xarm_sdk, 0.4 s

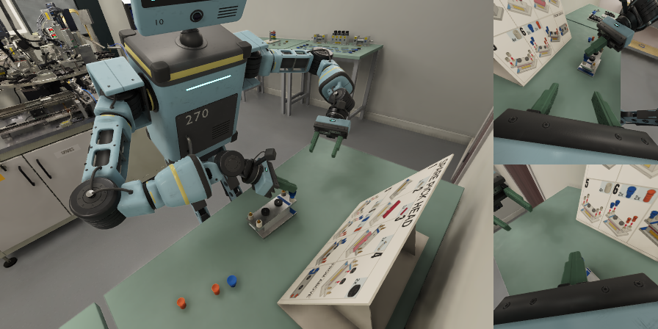R 491 13 949, 47 68 -56, 82 -57 1, 0. L 463 201 974, 26 -83 -50, -95 -30 0, 64. Base. Camera 815 -382 1424, -64 48 -60, 64 76 -9
right.set_servo_cartesian([491.2, 13.4, 948.6, 178.6, -55.6, 56.7])
right.set_gripper_position(0)
left.set_servo_cartesian([463.0, 201.2, 974.1, -179.6, -60.0, -72.8])
left.set_gripper_position(496)
base.move(0.0, 0.0, 0.0)

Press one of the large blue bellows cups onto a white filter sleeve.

right.set_servo_cartesian([491.8, 14.3, 954.7, 178.5, -55.6, 56.8])
right.set_gripper_position(1)
left.set_servo_cartesian([465.1, 201.0, 974.5, -179.7, -60.0, -72.7])
